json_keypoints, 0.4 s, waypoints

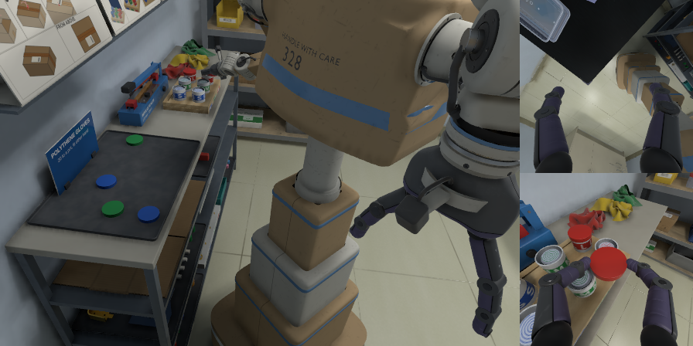R -156 -767 111, -19 -86 -47, -98 21 0, 50, tips 0 -30 146, 0 36 146. L 348 397 419, 0 0 -100, 0 -100 0, 126, tips 0 75 146, 0 -74 147. Base. Camera 638 462 722, -53 -58 -62, -77 63 6
{"right": {"points": [-133.3, -663.7, 167.2, -121.3, -774.4, 110.5, -189.8, -759.9, 110.7], "thumb": [0.0, -30.4, 145.6], "index": [0.0, 36.1, 146.2]}, "left": {"points": [348.1, 397.6, 538.6, 347.9, 324.4, 418.6, 347.9, 470.5, 418.6], "thumb": [0.0, 74.5, 146.0], "index": [0.0, -74.0, 146.6]}, "base": [0.0, 0.0, 0.000]}

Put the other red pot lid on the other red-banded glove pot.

{"right": {"points": [-140.5, -707.0, 159.6, -135.7, -816.2, 103.0, -189.8, -804.7, 103.2], "thumb": [0.0, -6.1, 137.7], "index": [0.0, 0.8, 135.9]}, "left": {"points": [348.0, 397.5, 538.6, 347.8, 324.4, 418.7, 347.9, 470.5, 418.6]}, "base": [0.1, 0.1, 0.000]}
